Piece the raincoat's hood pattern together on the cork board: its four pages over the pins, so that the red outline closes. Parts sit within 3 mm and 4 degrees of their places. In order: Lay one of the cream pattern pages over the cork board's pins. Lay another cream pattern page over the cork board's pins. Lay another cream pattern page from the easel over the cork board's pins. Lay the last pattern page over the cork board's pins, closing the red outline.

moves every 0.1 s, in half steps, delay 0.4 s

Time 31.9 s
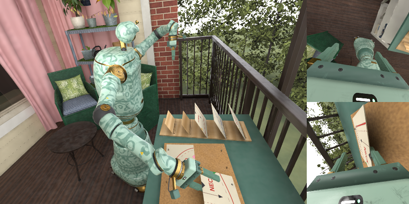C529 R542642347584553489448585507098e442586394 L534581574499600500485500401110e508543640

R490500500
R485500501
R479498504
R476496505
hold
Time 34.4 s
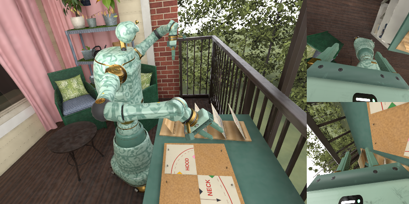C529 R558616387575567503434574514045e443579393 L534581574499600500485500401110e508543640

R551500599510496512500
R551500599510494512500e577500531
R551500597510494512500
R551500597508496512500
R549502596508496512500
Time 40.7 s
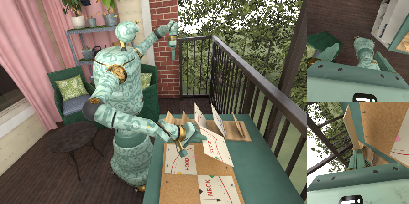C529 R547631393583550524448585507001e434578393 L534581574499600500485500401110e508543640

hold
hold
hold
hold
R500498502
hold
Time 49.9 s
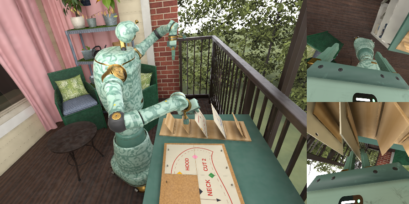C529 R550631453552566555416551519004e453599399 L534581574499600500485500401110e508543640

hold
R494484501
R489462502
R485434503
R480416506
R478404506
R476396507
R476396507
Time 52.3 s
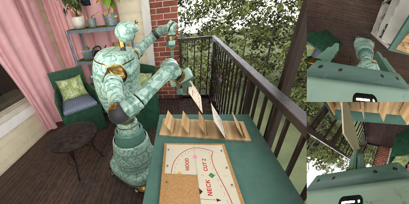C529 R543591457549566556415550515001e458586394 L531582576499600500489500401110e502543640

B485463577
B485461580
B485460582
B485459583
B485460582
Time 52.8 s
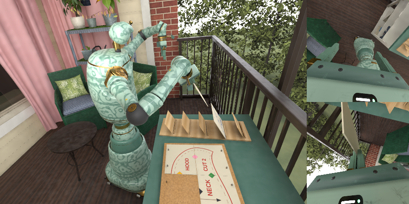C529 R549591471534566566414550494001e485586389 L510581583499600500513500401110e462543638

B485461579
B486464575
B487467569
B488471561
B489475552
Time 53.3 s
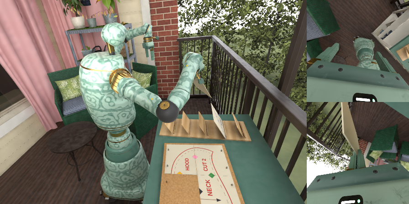C529 R553591487516566573418550472001e510586391 L485581585500600500539500408110e428543627

B491479543
B493484533
B495490522
B498495510
hold
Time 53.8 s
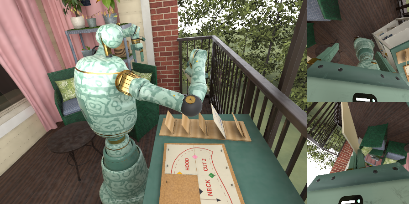C529 R552591502498566575427550453001e533586398 L463581581500600500560500420110e398543609

hold
hold
hold
R495502487500494498500
R492506472502486498500
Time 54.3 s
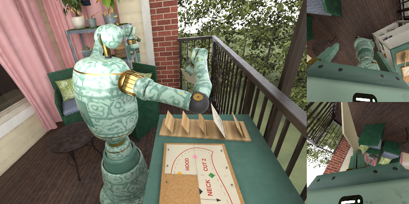C529 R551591506493566574431550448001e540586401 L457581579500600500565500424110e390543602

R488510450503478496500
R485514436503472495500
R481516426505468495500
R480518420505464495500
R478518418505462495500
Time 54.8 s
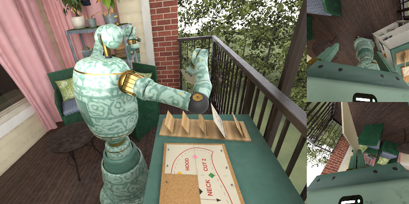C529 R550592502488566574435551444001e537584396 L457581579500600500565500424110e390543602

R479518416505462495500
R479520416505462497500
R479520414507462497500
R479520414507462497500
R480518412507460497500
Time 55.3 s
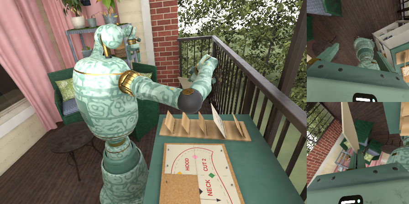C529 R546596485471564572454556432001e526570382 L457581579500600500565500424110e390543602

R478518412506460499500
R480520412506462499500
R480522412506462499500
R480522412506460499500
R480520412506460501500
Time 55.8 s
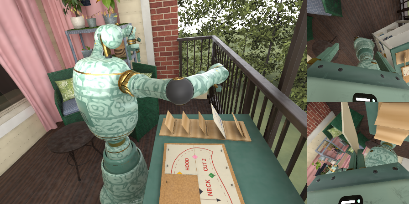C529 R541601463451560563480562424001e517557377 L457581579500600500565500424110e390543602

R480520412506460501500
R480522410504460501500
R480522410504460501500
R480522410505462503500
R480520410505462505500
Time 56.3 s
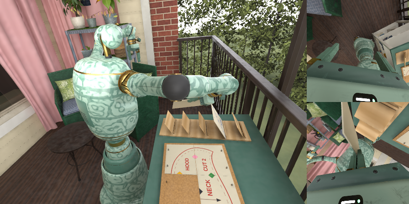C529 R537606440433557547505568427001e515553376 L457581579500600500565500424110e390543602

R482520408503460505500
R484520409504460503500
R484522409505460503500
R484522409505460505500
R483522406503460507500e512494513
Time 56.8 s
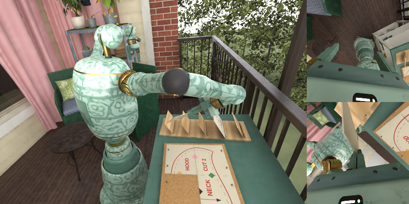C529 R532611417419553526527573437001e515549378 L457581579500600500565500424110e390543602

R485520407503460505500
R485520407503460505500
R485520407503460507500
R487522407501462506500
R489522408501462506500
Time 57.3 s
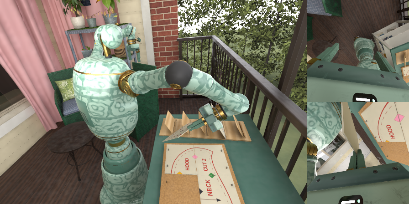C529 R527617392413549497545577455001e519545383 L457581579500600500565500424110e390543602

R489520406501460506500
R487520405501460506500
R489526408501460506500
R490534412501462506500e497520487
R492544431501470506500e499532484
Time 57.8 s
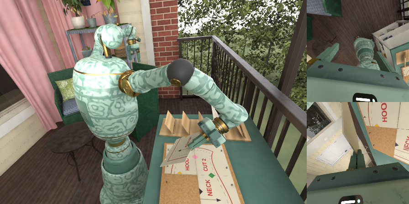C529 R525621371415545473552581473001e520544385 L457581579500600500565500424110e390543602

R496550452499480504500
R499544475500488502500
R498532491
R498516500
hold
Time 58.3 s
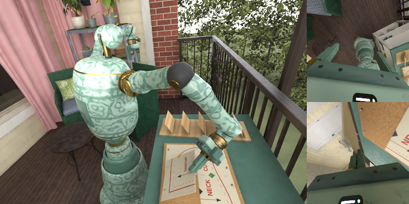C529 R522630348426541447552585492001e520550382 L457581579500600500565500424110e390543602

hold
hold
R499504494
R497510487
R497516487500500502500
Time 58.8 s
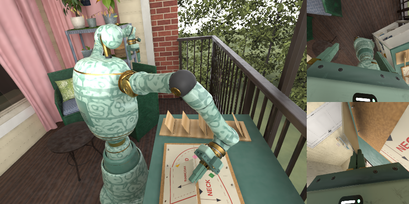C529 R522636346427541444552585494001e521553381 L457581579500600500565500424110e390543602

R498516491
R499512496
R500508498
hold
hold
hold
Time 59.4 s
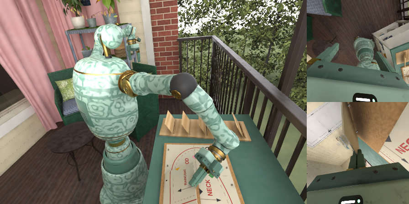C529 R521639343427540444551586494001e522556381 L457581579500600500565500424110e390543602

R500500500500500498532
hold
hold
hold
R500498500500500500535
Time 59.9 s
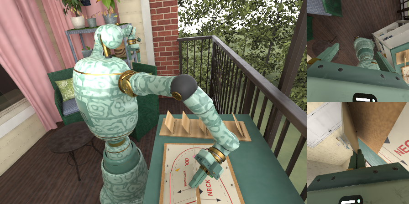C529 R521640343427540445551586493001e522557381 L457581579500600500565500424110e390543602

hold
R502500500500500500536
hold
R502500498500500500512
R502500498
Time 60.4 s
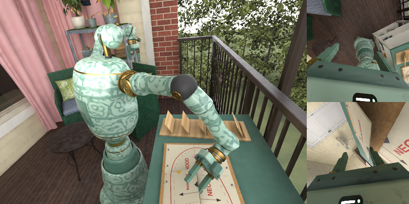C529 R521640343427540445552585494068e522557381 L457581579500600500565500424110e390543602

R502502498
R506502499
R515500499
R521498496
R523498497
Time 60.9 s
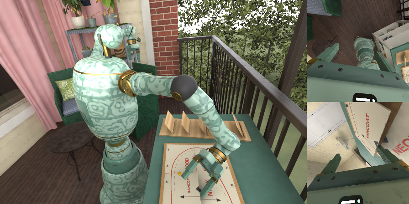C529 R522640343427540445552585494110e522557381 L457581579500600500565500424110e390543602

R515498499
hold
hold
hold
R498484500
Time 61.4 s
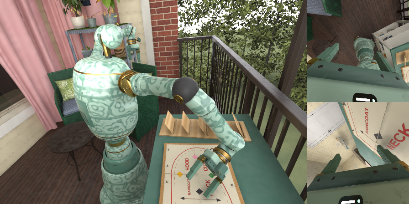C529 R526640343427540445552585494110e523559381 L457581579500600500565500424110e390543602

R500464500
R501442504503500496500
R502428509506500491500
R505424517513500484500e459418502
R507428524519500477500
R508440528520500474500
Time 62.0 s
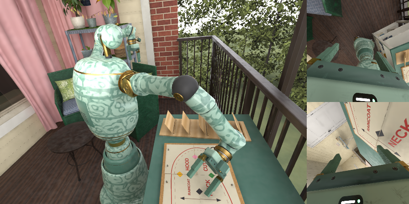C529 R527637343427540445552585494110e523557382 L457581579499600500565500424110e390543602

R510454529520500474500
R512460529522502474500
R512462529522502474500
R509466526519500475500
R508472522515500479500
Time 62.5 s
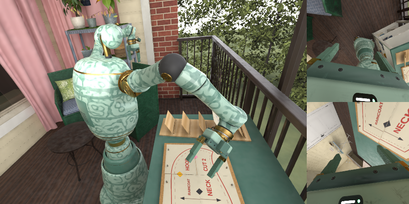C529 R529619348435557450565576504110e512537382 L457581579499600500565500424110e390543602

R507478516512500484500
R506484511508500489500
hold
hold
hold
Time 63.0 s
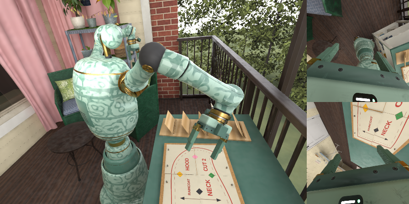C529 R532610355452579463581557516110e496527380 L457581579499600500565500424110e390543602

hold
hold
hold
hold
hold
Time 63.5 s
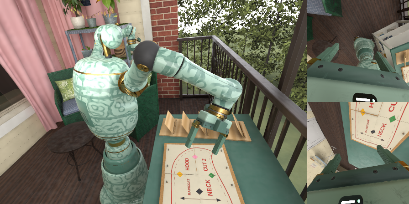C529 R532608356454582465582554517110e494527380 L457581579499600500565500424110e390543602

hold
hold
hold
hold
hold
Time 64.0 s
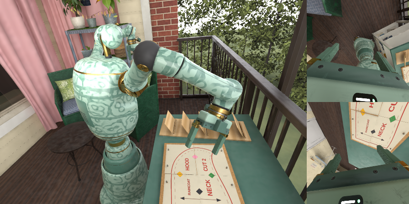C529 R532608356454582465582554517110e494527380 L457581579500600500565500424110e390543602

done
